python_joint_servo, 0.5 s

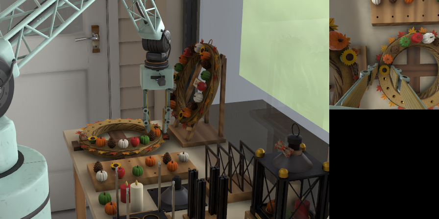R joints 41 68 70 0 43 -31, 764 -632 63, -1 0 -100, 17 99 0, 49. Torso joints 283. Base. Camera -1123 -54 858, 89 -29 -35, -31 -95 1
arm.servo_j([0.711, 1.181, 1.215, -0.003, 0.751, -0.535])
arm.gripper.move(0.049)
torso.move(0.283)
base.move(0.000, 0.000, 0.000)

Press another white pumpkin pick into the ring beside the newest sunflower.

arm.servo_j([0.713, 1.108, 1.283, -0.003, 0.752, -0.512])
